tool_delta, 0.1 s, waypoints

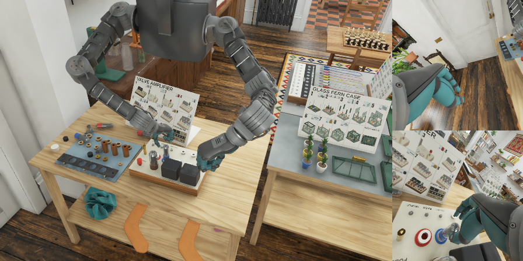R -128 944 1056, 6 100 0, 76 -5 65, 44, tips 15 17 124, 24 76 126, 6 76 125, -10 40 66. L 55 647 611, -5 100 0, 98 5 18, 4, tips 15 -33 124, 16 -61 125, 7 -43 74, -10 -40 66. Base. Camera 1936, 2 63 77, 100 -3 0

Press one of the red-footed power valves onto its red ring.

R515498490499502502501t500500500i500500500m500500500r500500500 L500500500500500500501t500500500i499501500m500499499r500500500 B500500500
